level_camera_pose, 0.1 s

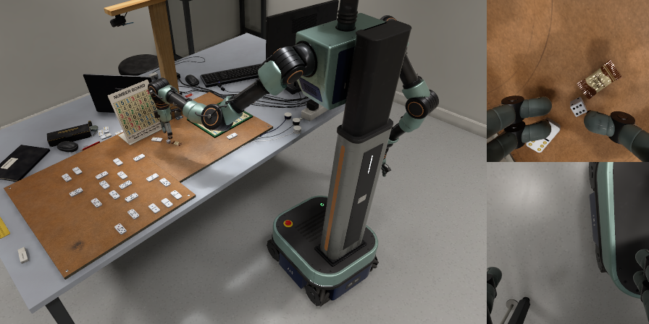R 624 1346 1452, 0 100 0, -88 0 -48, 126, tips 0 -75 146, 12 74 147, -12 74 147. L -365 1005 1406, 1 100 0, 36 0 -93, 27, tips 0 23 129, 12 -22 131, -12 -22 131. Base. Camera 1793, -2 64 77, 100 3 0
R656837613500600500412500452126t500500500i500500500m500500500 L409751601501600500536500407027t500500500i500500500m500500500 B500500500

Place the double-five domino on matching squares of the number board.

L404751596500600500545500411027t500501500
